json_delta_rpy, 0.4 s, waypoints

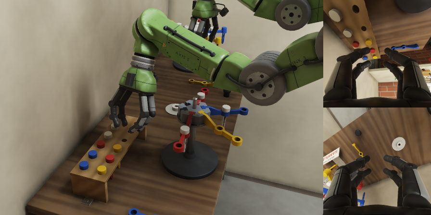R 464 -315 234, 0 0 -100, 45 89 0, 29, tips 18 -23 146, 18 22 146, -18 23 146, -18 -23 146. L 552 167 160, 9 42 -91, -97 24 2, 31, tips 18 24 147, 18 -24 147, -18 -23 147, -18 24 146. Base. Camera 272 814 647, 24 -82 -52, -95 -30 3

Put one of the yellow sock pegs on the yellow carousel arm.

{"right": {"position": {"x": -0.7, "y": 0.1, "z": 0.3}, "rotation": {"roll": 0.1, "pitch": 0.1, "yaw": 0.0}, "thumb": {"thumb_x": 0.0, "thumb_y": -0.1, "thumb_z": -0.3}, "index": {"index_x": 0.0, "index_y": 0.2, "index_z": -0.2}, "middle": {"middle_x": 0.0, "middle_y": -0.6, "middle_z": 0.2}, "ring": {"ring_x": 0.0, "ring_y": -0.7, "ring_z": -0.6}}, "left": {"position": {"x": 31.6, "y": 22.3, "z": -66.3}, "rotation": {"roll": -0.4, "pitch": -1.1, "yaw": 13.2}, "index": {"index_x": 0.0, "index_y": 0.1, "index_z": 0.0}, "middle": {"middle_x": 0.0, "middle_y": 0.8, "middle_z": -0.3}, "ring": {"ring_x": 0.0, "ring_y": 0.1, "ring_z": -0.1}}, "base": {"forward": 0.1, "left": -0.1, "turn_left": 0.0}}
